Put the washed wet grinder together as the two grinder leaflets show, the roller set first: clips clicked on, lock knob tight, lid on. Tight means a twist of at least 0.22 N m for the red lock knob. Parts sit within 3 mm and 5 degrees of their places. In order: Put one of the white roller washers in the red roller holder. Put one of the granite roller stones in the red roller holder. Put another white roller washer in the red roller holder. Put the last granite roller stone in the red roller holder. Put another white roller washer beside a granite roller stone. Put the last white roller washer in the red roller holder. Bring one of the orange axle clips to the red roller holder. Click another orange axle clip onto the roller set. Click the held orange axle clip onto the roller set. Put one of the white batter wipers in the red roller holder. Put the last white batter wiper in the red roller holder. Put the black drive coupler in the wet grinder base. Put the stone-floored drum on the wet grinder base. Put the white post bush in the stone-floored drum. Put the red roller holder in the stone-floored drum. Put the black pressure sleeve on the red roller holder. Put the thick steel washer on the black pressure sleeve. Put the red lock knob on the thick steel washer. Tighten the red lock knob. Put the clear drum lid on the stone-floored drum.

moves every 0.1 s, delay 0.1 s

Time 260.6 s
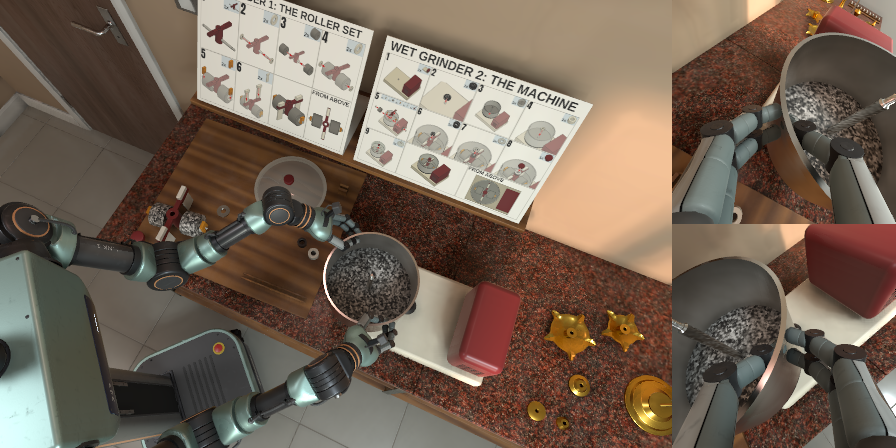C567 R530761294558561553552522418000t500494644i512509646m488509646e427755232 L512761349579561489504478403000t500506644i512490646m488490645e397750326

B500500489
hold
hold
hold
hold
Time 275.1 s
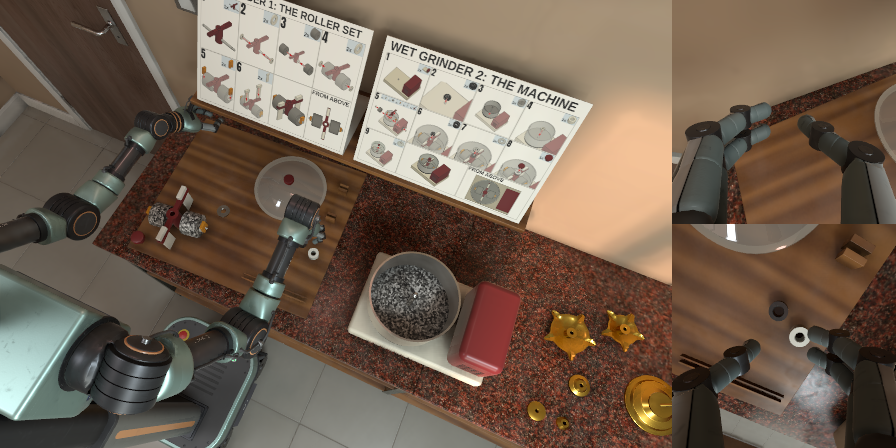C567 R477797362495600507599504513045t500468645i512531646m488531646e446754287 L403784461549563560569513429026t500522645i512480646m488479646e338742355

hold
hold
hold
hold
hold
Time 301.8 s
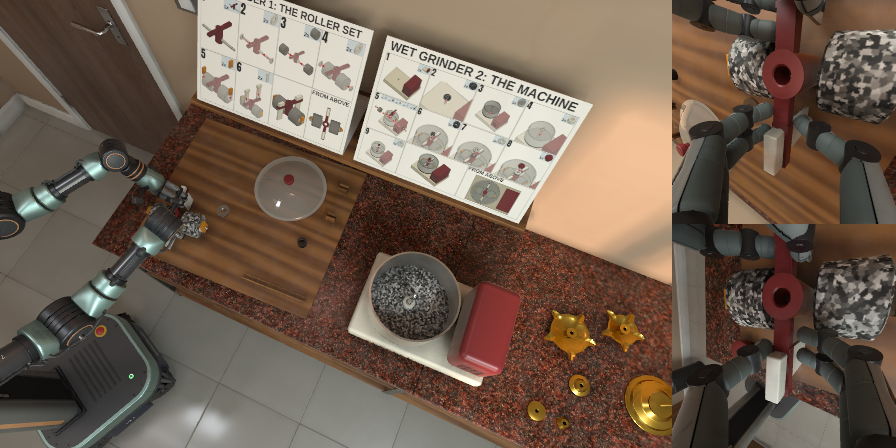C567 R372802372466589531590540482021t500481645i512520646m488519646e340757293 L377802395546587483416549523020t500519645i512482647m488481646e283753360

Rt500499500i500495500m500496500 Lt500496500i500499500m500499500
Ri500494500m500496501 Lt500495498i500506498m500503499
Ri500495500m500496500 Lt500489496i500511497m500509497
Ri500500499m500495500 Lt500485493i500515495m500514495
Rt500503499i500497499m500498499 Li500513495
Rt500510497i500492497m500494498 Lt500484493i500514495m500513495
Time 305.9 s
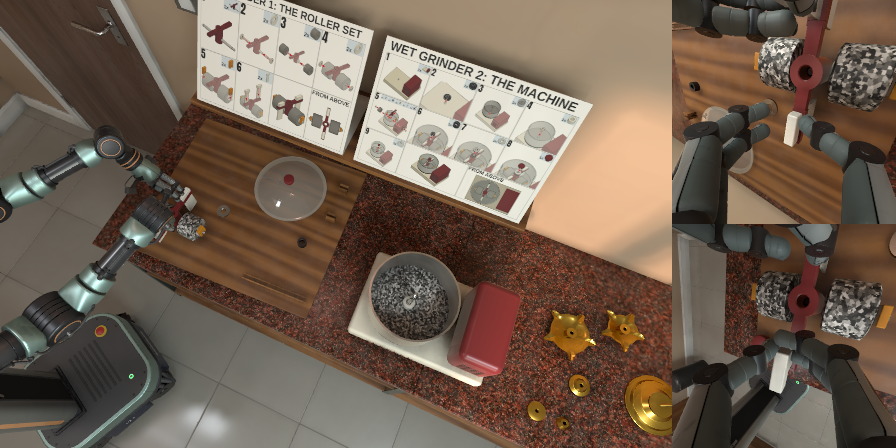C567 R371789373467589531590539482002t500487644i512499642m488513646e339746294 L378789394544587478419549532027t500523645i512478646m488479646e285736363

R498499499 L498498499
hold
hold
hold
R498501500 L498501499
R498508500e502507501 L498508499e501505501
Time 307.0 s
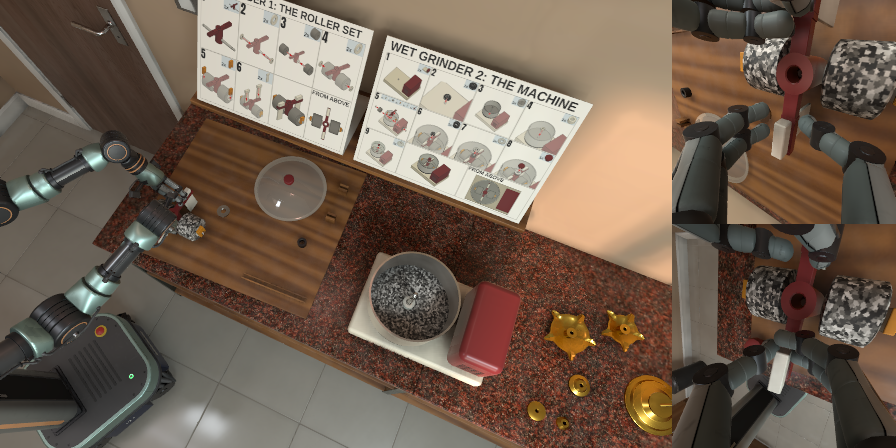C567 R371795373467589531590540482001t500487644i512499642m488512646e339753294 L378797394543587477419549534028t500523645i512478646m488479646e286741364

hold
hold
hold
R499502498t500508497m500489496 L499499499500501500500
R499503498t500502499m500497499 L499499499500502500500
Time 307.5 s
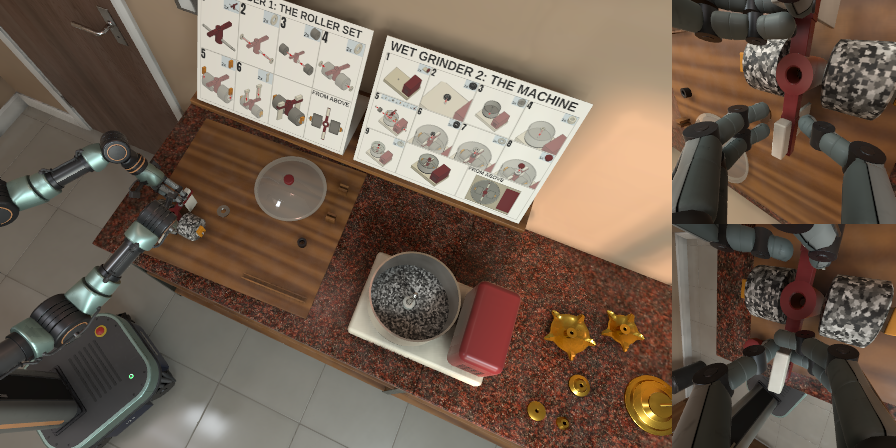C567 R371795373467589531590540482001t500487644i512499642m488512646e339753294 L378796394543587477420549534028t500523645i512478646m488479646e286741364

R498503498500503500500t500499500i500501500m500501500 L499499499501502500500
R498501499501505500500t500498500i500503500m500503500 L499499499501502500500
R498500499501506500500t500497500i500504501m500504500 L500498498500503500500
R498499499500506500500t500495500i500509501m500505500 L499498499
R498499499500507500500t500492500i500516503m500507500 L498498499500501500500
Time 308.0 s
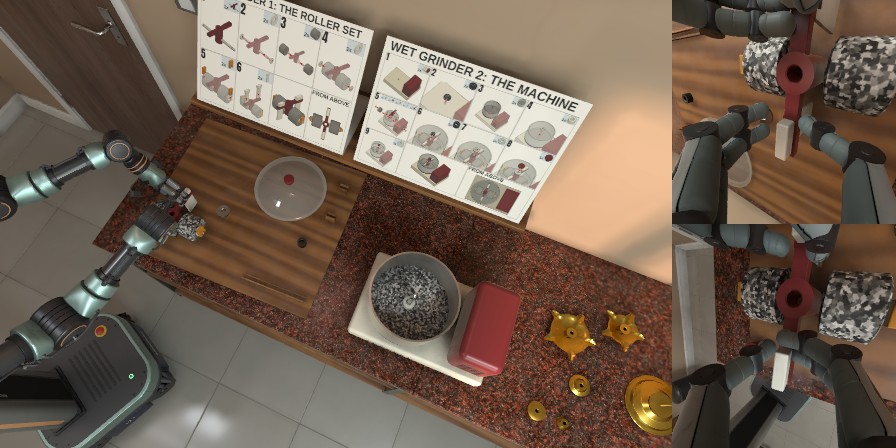C567 R370797373469589534588540476009t500483644i512502642m488516646e337756293 L379796394542587475421548538028t500523645i512478646m488479646e287737365

R497499499501507501500t500494501i500516504
R497499499501506501500t500498501i500512503
R498499499500505500500i500507502
Ri500504501
hold
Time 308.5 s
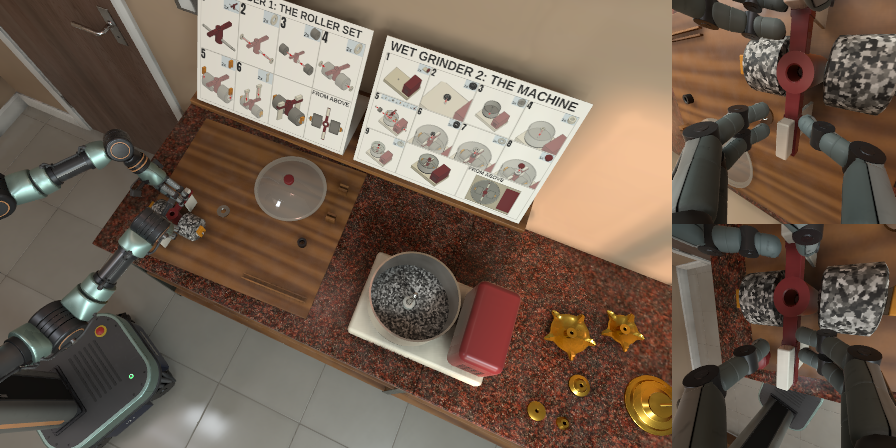C567 R370797373472589537585541466026t500477645i512520646m488522646e334759291 L379796394542588475421548539028t500523645i512478646m488479646e288735366

hold
Rt500499500i500501500
hold
R500499499 L497499497
R500500499
hold
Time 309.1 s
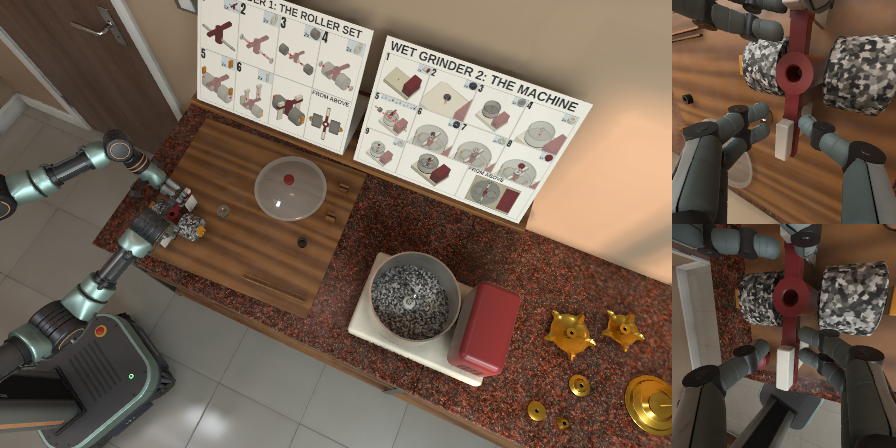C567 R370797373472589537585540466028t500477646i512522647m488522646e334759291 L379797394541588475421548539028t500523645i512478646m488479646e287736365

hold
hold
R499501499 L498500498
R499507499e502507500 L498506498e501503501
R499512499e502513500 L498512498e501511501
R500513499e502514501 L498513499e501512501
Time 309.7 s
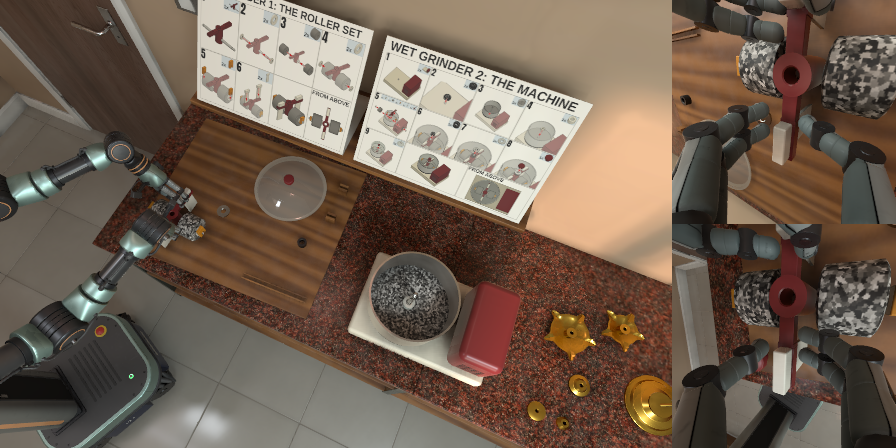C567 R370800372472589537585540466028t500477646i512522647m488522646e334760291 L379799394542588475421548539028t500523645i512478646m488479646e287737365

R500506500 L498506499e501505501
Le501499501
hold
hold
hold
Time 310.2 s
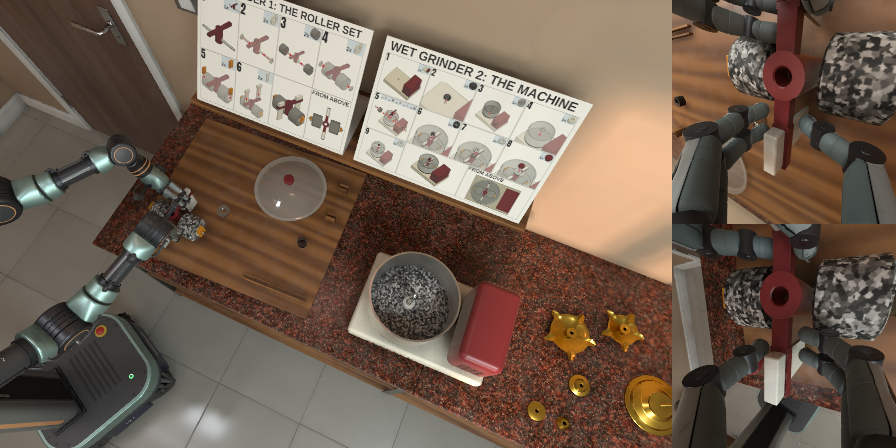C567 R370802373472589537585540466028t500477646i512522647m488522646e335764291 L379802394542588475421548539028t500523645i512478646m488479646e287742365

R499499500t500502500i500499500m500499500 Lt500499500i500501500m500501500
R498498500t500505500i500495500m500496500 L498499499t500496500i500505500m500505500
Rt500505500
Rt500505500i500495500m500496500 Lt500496500i500505500m500505500
Rt500505500i500495500m500496500 Lt500496500i500505500m500505500
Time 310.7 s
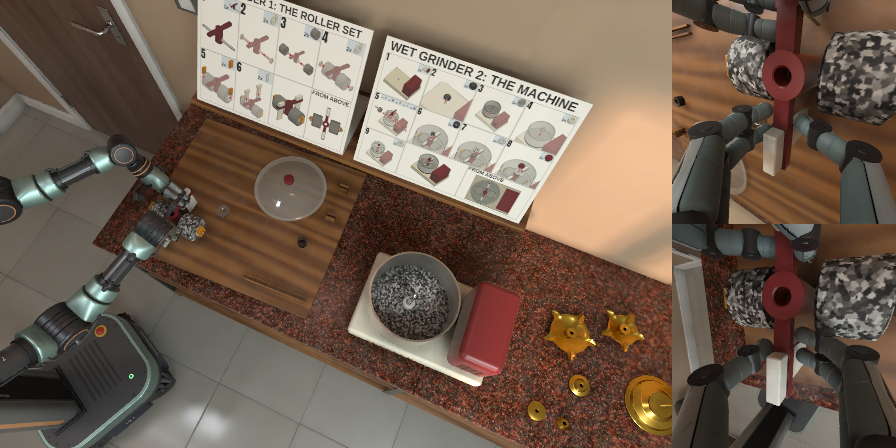C567 R370802373472589537585540466021t500481645i512518647m488519646e334764291 L379802394542588475421548539021t500520645i512481647m488482647e287741365

Rt500505500i500499500m500496501 Lt500496500i500505500m500500499
Rt500499500m500496501 Lt500501500i500501500m500501500
Rt500499499i500500499m500495500 Lt500493497i500506498m500507498
Rm500494499 Lt500484493i500512495m500514495
Rt500507498i500495499m500496499 Lt500478490i500517493m500518493
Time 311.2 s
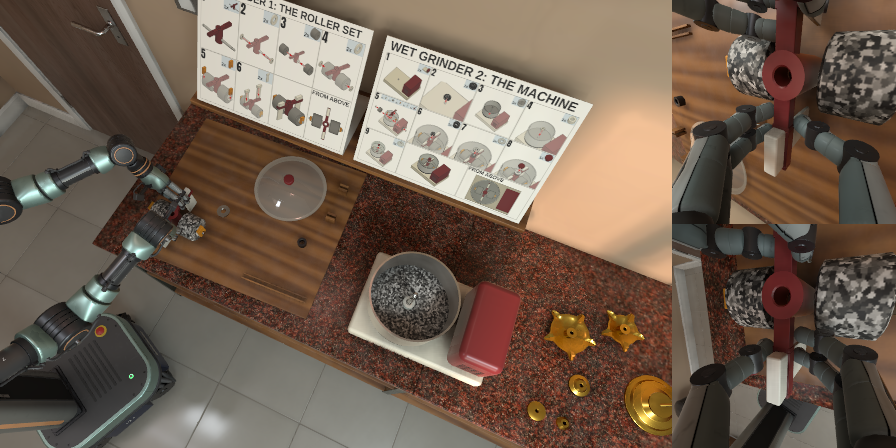C567 R370802373472589537585540466017t500482646i512518647m488514647e334764291 L379802394542588475421548539016t500517645i512485647m488484647e287741365

Rt500516495i500489497m500492497 Lt500480491
Rt500521491i500485495m500487494 Lt500480490i500516493m500517493
Rt500520491i500484494m500486493
R499496499t500520491i500483493m500485493 L497495498
R499494499i500483493 L497493498
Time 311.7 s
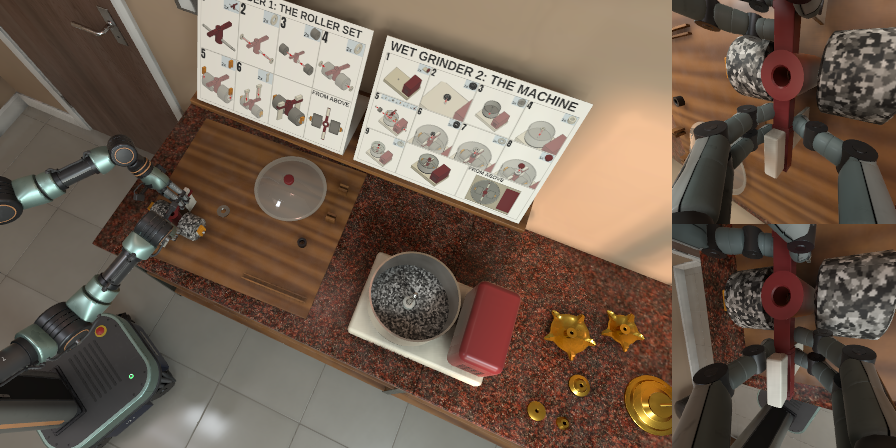C567 R370803373472589537585540466011t500486645i512516646m488512646e334764291 L379802394541588475421548538013t500516645i512486646m488486646e287742365

R499491499t500521490i500482493 L498491499
R499490499m500485493 L498489498
R498489499i500481492 L497488498
R498490498 L497489498
hold
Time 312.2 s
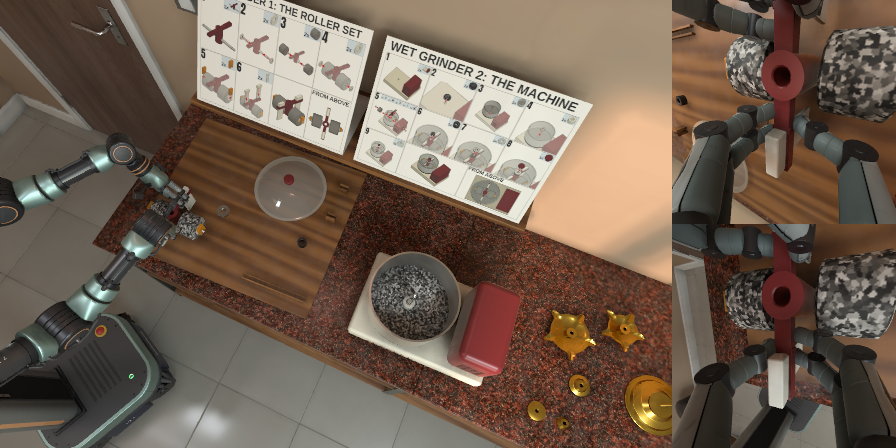C567 R370800373473589537585540466010t500486645i512516646m488512646e334764292 L379800394541588475421548538014t500517645i512486646m488486646e287743365

R499494498
L497493498
R499495498 L496493498
hold
hold
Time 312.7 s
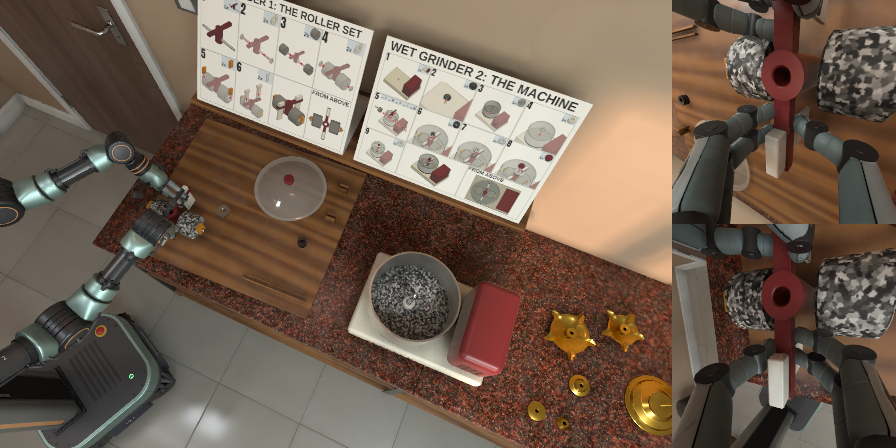C567 R370799373472589537585540466010t500486645i512516646m488512646e334764292 L379799394541588475421548538014t500517645i512486646m488486646e287744365

hold
hold
L497495498
R498496498
hold
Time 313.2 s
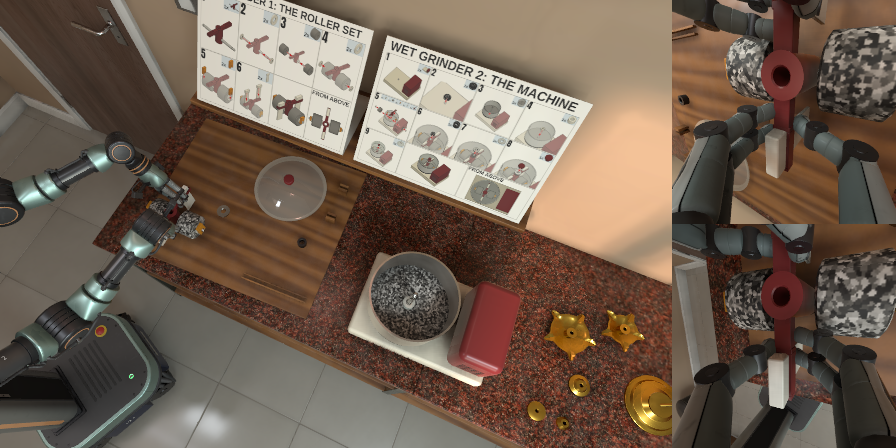C567 R370799373472589537585540466010t500486645i512516646m488512646e334764292 L379799394541588475421548538014t500517645i512486646m488486646e287744365

hold
L497495498
hold
Lt500479490m500515494
hold
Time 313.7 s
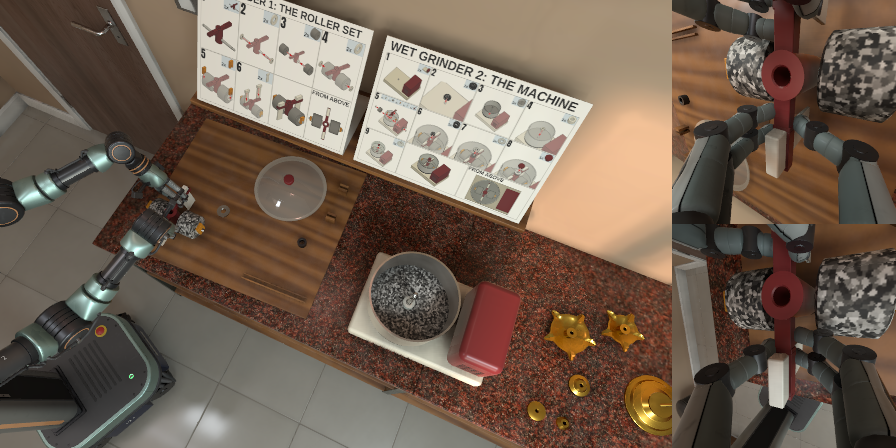C567 R370799373472589537585540466010t500486645i512516646m488512646e334764292 L379799394541588475421548538014t500517645i512486646m488486646e287744365

hold
R499494498 L497493498
R499490498e503493501 L497489498e501491502
R499485498e503486500 L497484498e501484502
R498480498e503480500 L496479498e501478502
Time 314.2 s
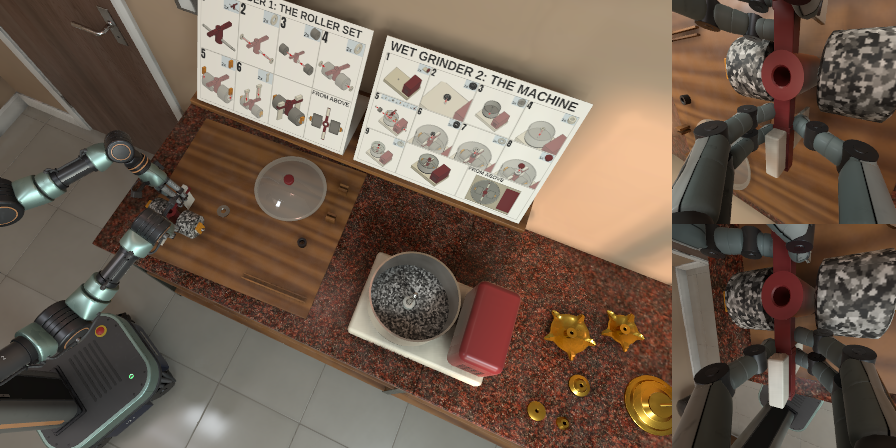C567 R370797373472589537585540466010t500486645i512516646m488512646e334763292 L379797394541588475421548538014t500517645i512486646m488486646e287743364

R498476498e503477501 L496475498e501475502
R498471498t500520490i500480491e503476501 L496471498e501474502
R499470498e504475502 L497469498e501474502
R499474498e504477501 L497473498e501474502
R499476498e503477501 L497476498e501474503
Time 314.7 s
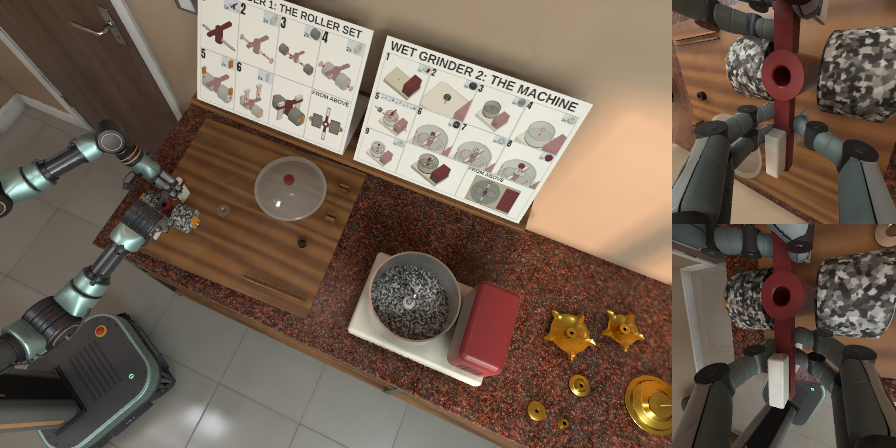C567 R370785373473589537585540466010t500486645i512516646m488512646e334753292 L379785394541588475421548538014t500517645i512486646m488486646e287733364

R499476498e503477501 L497476498e501475502
R498477498e503478501 L497476498e501475502
R498478498e503478500 L496477498e501475502
R498477498e503477500 L496476498e501474502
R499475498e503476501 L497474498e501473503
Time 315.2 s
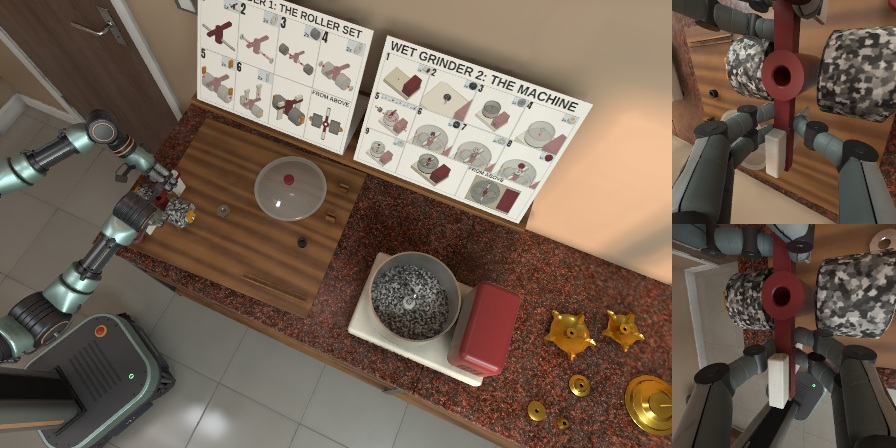C567 R370774373472589537585540466010t500486645i512516646m488512646e334742292 L379774394541588475421548538014t500517645i512486646m488486646e287722364

R499476498e503477501 L497475498e501474503
R498476498e503478501 L497476498e501475502
R498477498e503478501 L496477498e501475502
R498478498e503478500 L496477498e501475502
R498477498e503477500 L496475498e501474502
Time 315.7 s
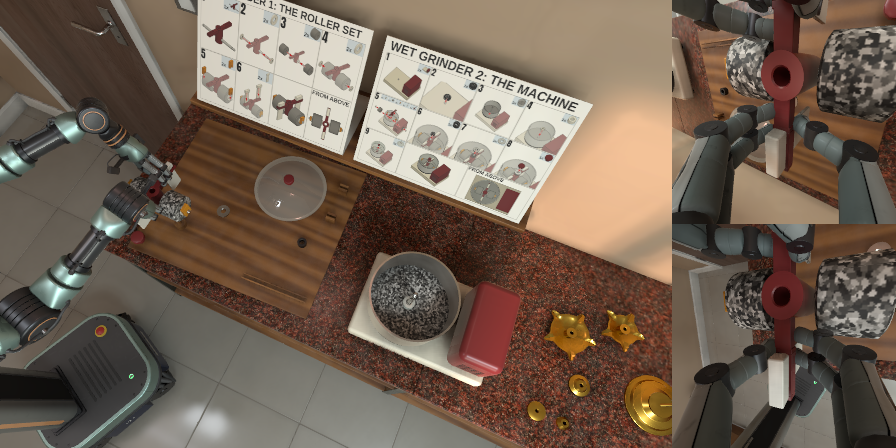C567 R370763373473589537585540466010t500486645i512516646m488512646e334731292 L379763394541588475421548538013t500517645i512486646m488486646e287711364

R499475498e504476501 L497474498e502473502
R499476498e504477501 L497475498e502474503
R498479497e503479500 L497478497e501475502
R498478497e503478500 L497478497e501475502
R498479498e503477500 L496478498e501474503
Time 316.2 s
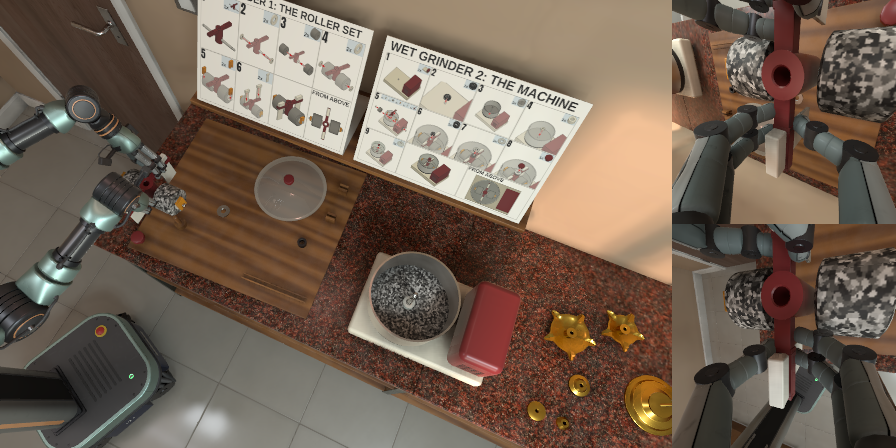C567 R370754373473589537585540466010t500486645i512516646m488512646e334720292 L379753394541588475421548538014t500517645i512486646m488486646e287700364

R498483498e503479500 L496482498e501474503
R498488498e503486500 L496488498e502480503
hold
R499496498
Rt500519491i500479491m500485494
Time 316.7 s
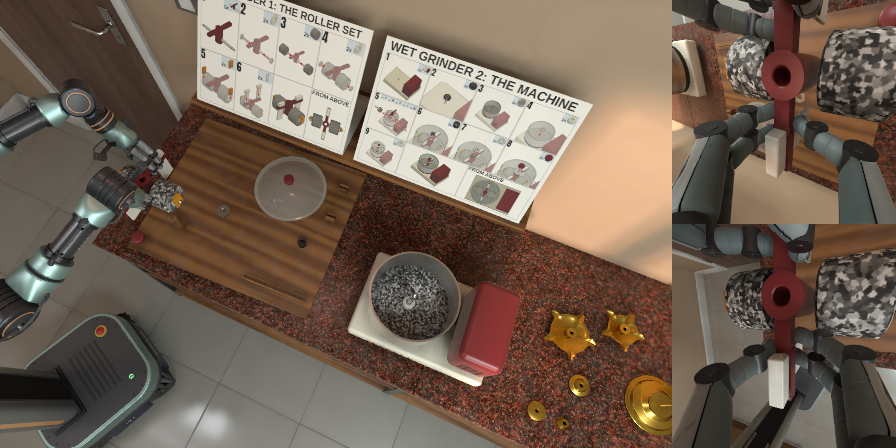C567 R369748373473589537585540466010t500486645i512516646m488512646e334713292 L379748394541588475421548539014t500517645i512486646m488486646e287693364

hold
hold
hold
hold
hold
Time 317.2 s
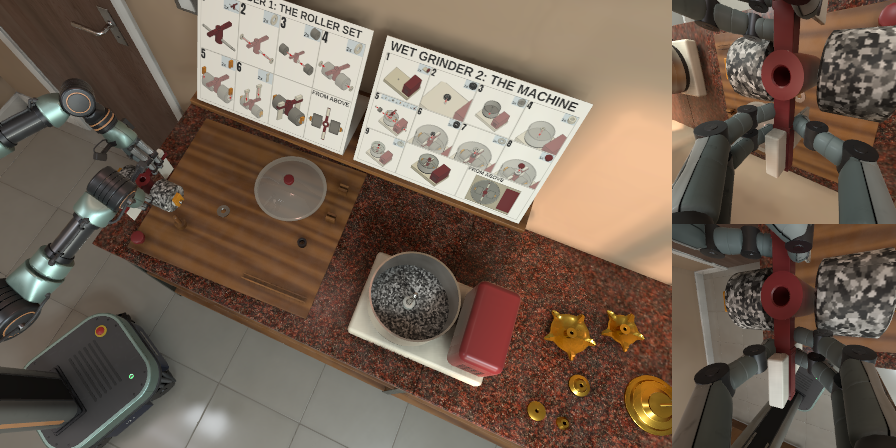C567 R370748373472589537585540466010t500486645i512516646m488512646e334713292 L379748394541588475421548538014t500517645i512486646m488486646e287693364

hold
hold
hold
hold
R498494498501497500500 L494494499500497500500
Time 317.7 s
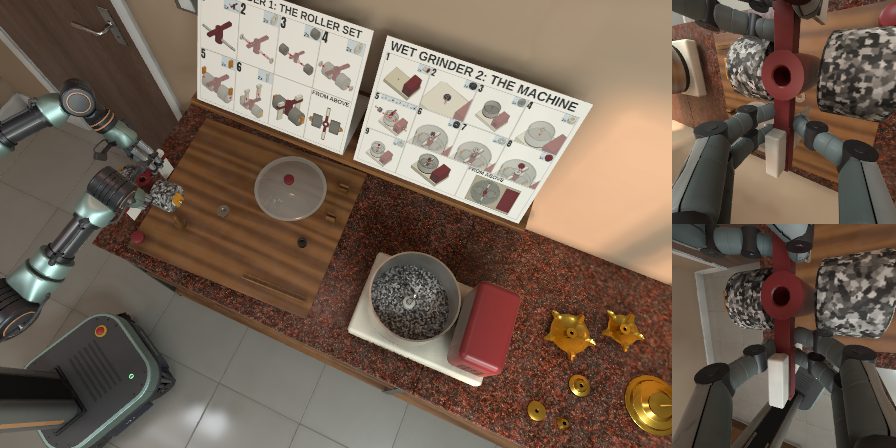C567 R370748373472589537585540466010t500486645i512516646m488512646e334713292 L379748394541588475421548538014t500517645i512486646m488486646e287693364

R498494499501494500500 L491493500500494500500
R498494499500491500500 L489493501500492500500
R498494500500490500500 L488494502500491500500
R498493501501490500500 L488493502501490500500
R498493501501490500500 L489493502501490500500
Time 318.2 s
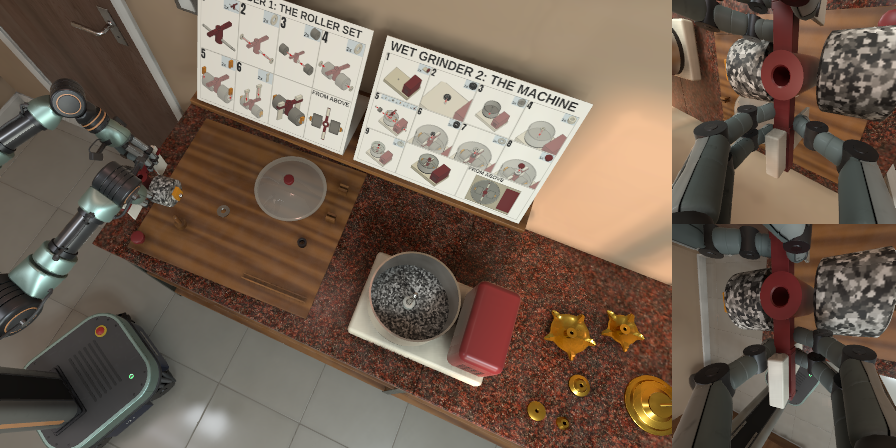C567 R369747374467588533589541479010t500486645i512516646m488512646e337710293 L375747396544588481416548527014t500517645i512486646m488486646e284701362

R498493500500491500500 L490493501500491500500
R498493500500492500500 L491494500500492499500
R498494500500493500500 L492494500500494499500
R498495499501495500500 L494494499500496500500
R498495499501497500500 L496495499m500514495
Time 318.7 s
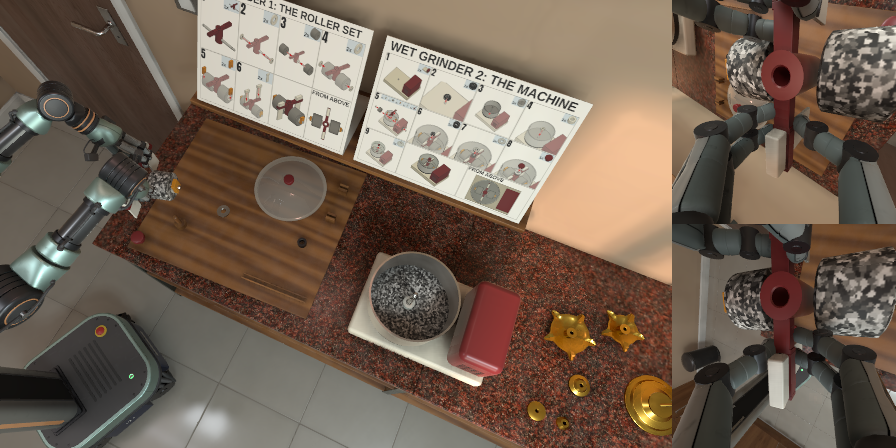C567 R369746375463588528591541491010t500486645i512516646m488512646e340703296 L372746398547588488414548515013t500517645i512486646m488486646e280709358

hold
L497496498500500500500
hold
hold
hold
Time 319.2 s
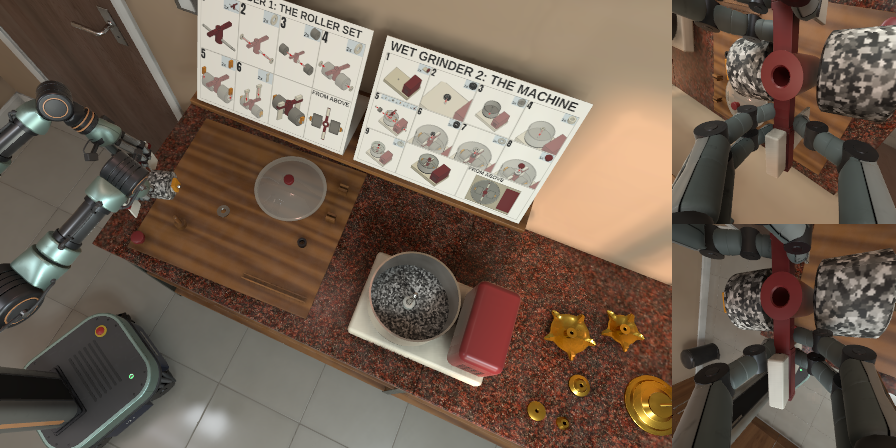C567 R369746375462588528591541494010t500486645i512516646m488512646e341702296 L371745398546588489413547513013t500517645i512486646m488486646e280709358

B501499500
Ri500479490m500486494 B502498499
B503497499
R500496497 B504496498
B504495498
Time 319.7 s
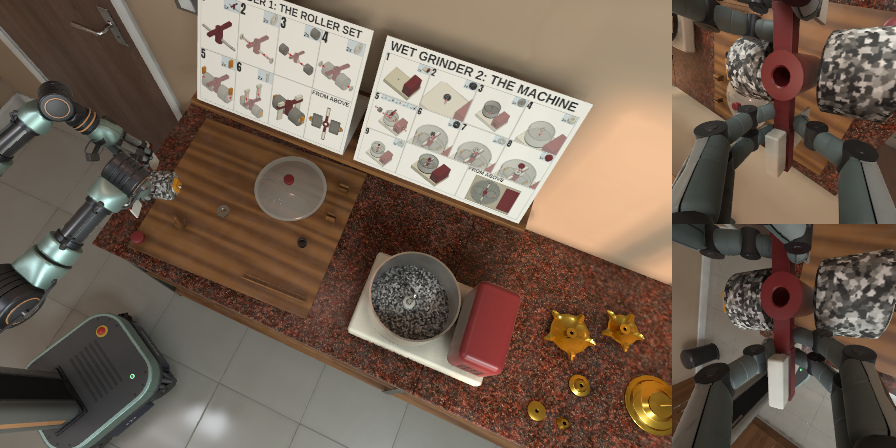C567 R371746375462588528591541494010t500486645i512516646m488511646e342702296 L373745398546588489413547513013t500517645i512486646m488486646e281709357

B505494498
B506494498
B507493498
B507493497
B507493497
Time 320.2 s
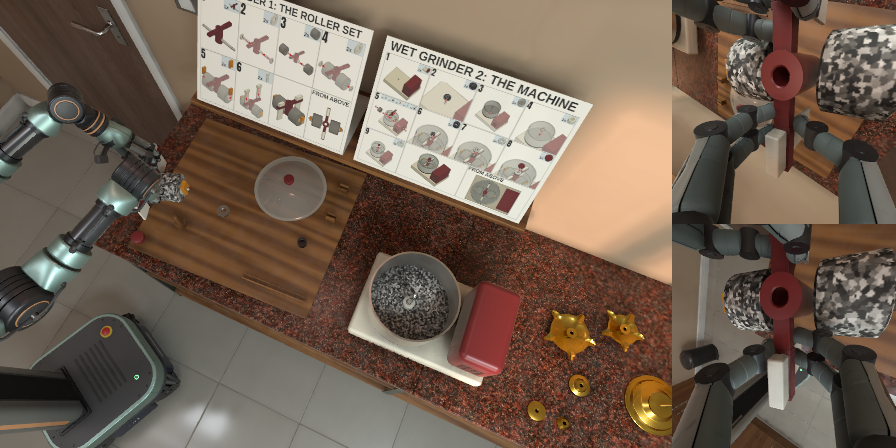C567 R376746373462588528591541493010t500486645i512515646m488511646e347702295 L378745396546588489413547514013t500517645i512486646m488486646e286709357

B507493497
B507493498
B506493498
B505494498
B505494498
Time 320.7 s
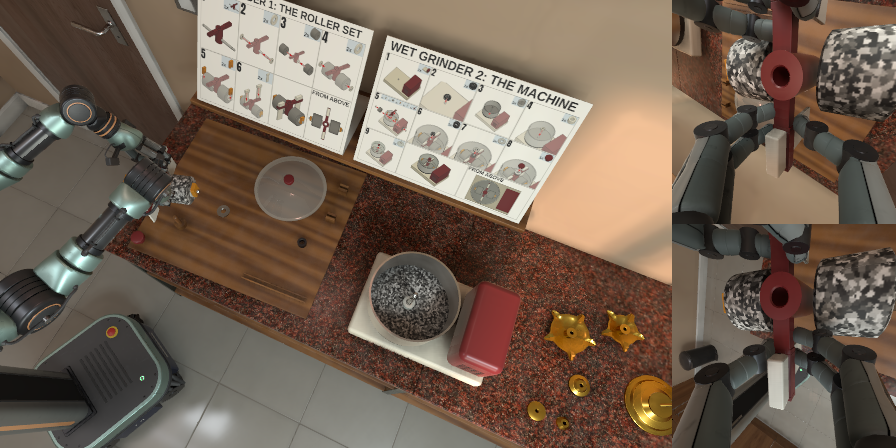C567 R382746372462588528591541492010t500486645i512515646m488511646e352702293 L385746395546588488413547515013t500517645i512486646m488486646e292709356

B505495498
B504496498
B502497499
B501498500
hold
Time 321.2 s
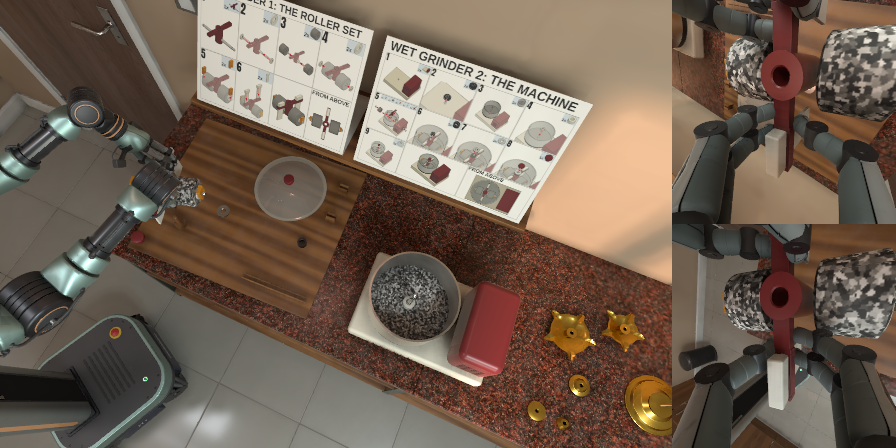C567 R387746371462588529591541491010t500486645i512515646m488511646e356702292 L389746393546588488413547515013t500517645i512486646m488486646e296709355

B501500499
B502499499
B503497499
B504496499
B505495498
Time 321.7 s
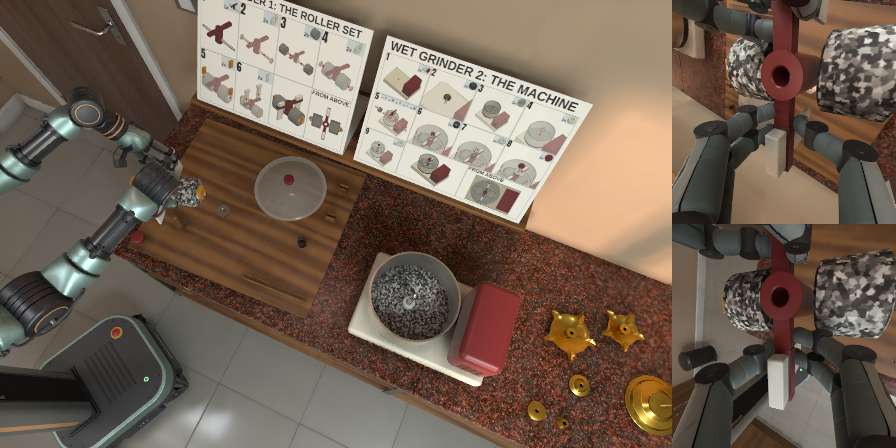C567 R387746370463588529591541491010t500486645i512515646m488511646e357702292 L390745393546588488413547516013t500517645i512486646m488486646e298709355

B505494498
B506493498
L497495497 B507493497
Ri500479490m500487495 B507493497
B507493497
